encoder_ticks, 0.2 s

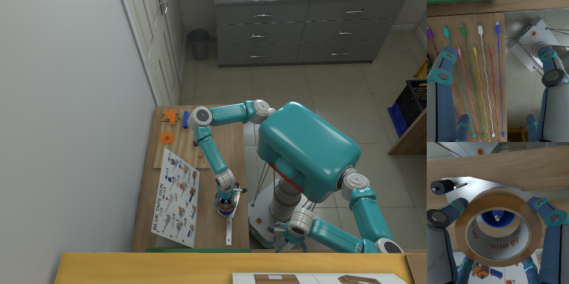R joints 105 46 -97 108 104 -69 80, 414 -116 128, -1 0 -100, 100 -4 -1, 101, tips 0 -57 123, 58 0 124, 0 57 123, -57 0 123. L joints 100 70 -65 112 -65 101 -23, 390 234 305, 0 0 -100, 0 -100 0, 126, tips 0 73 123, 73 0 123, 0 -73 123, -73 0 123. Torso joints 404. Camera 773 310 1476, -33 -44 -83, -75 66 -5
3241,2575,944,3280,3233,1261,2959,101,0,-57,123,58,0,124,0,57,123,-57,0,123,3188,2844,1309,3321,1309,3196,1792,126,0,73,123,73,0,123,0,-73,123,-73,0,123,404

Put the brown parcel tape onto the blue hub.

3224,2566,935,3281,3211,1275,2968,86,0,-41,123,32,-3,123,0,32,122,-30,-3,121,3188,2844,1309,3321,1309,3196,1792,126,0,73,123,73,0,123,0,-73,123,-73,0,123,404
